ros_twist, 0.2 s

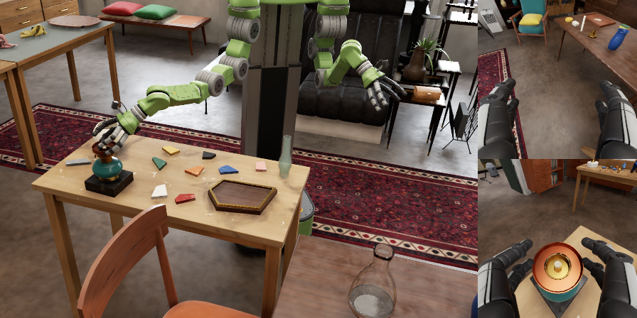R 546 -792 963, 20 -82 -54, -97 -23 0, 76, tips 19 -46 146, 18 46 147, -18 48 146, -18 -47 146. L 551 291 1052, 68 46 -58, 55 -83 -1, 126, tips 18 74 147, 18 -74 147, -18 -74 147, -18 74 147. Base. Camera 1970 -613 1713, -84 18 -51, 20 98 2

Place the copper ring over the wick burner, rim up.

right_twist: {linear: {x: 0.002, y: 0.002, z: -0.025}, angular: {x: 0.00, y: 0.00, z: 0.00}}
right_gripper: {position: 0.077}
right_thumb: {thumb_x: 0.000, thumb_y: 0.000, thumb_z: 0.000}
right_index: {index_x: 0.000, index_y: 0.000, index_z: 0.000}
right_middle: {middle_x: 0.000, middle_y: 0.000, middle_z: 0.000}
right_ring: {ring_x: 0.000, ring_y: 0.000, ring_z: 0.000}
left_twist: {linear: {x: 0.000, y: 0.000, z: 0.000}, angular: {x: 0.00, y: 0.00, z: 0.00}}
left_gripper: {position: 0.126}
left_thumb: {thumb_x: 0.000, thumb_y: 0.000, thumb_z: 0.000}
left_index: {index_x: 0.000, index_y: 0.000, index_z: 0.000}
left_middle: {middle_x: 0.000, middle_y: 0.000, middle_z: 0.000}
left_ring: {ring_x: 0.000, ring_y: 0.000, ring_z: 0.000}
cmd_vel: {linear: {x: 0.000, y: 0.000}, angular: {z: 0.00}}
